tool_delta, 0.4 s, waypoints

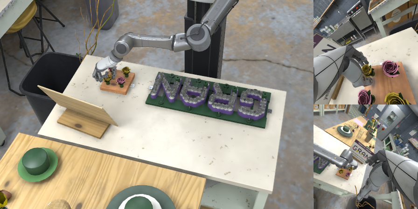R -253 992 1586, 0 100 0, -39 0 -92, 104, tips 9 -10 133, 25 112 135, 7 113 135, -11 113 131. L -320 1392 1378, 0 100 0, 99 0 14, 46, tips 13 -20 134, 25 -81 136, 7 -82 135, -11 -43 71. Base. Camera 1460, -4 76 65, 100 5 0

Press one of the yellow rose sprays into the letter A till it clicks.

R500500500500500500500 L500500500500500500478t501493499i500507499m500507500r500500499 B500500500
